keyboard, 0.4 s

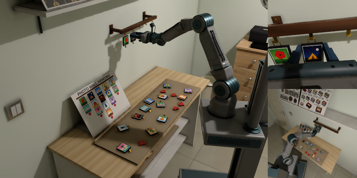R -5 572 1750, -83 2 55, 55 1 83, 57. Base. Camera 1061, -1 50 86, 100 1 0

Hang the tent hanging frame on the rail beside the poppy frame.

> z14
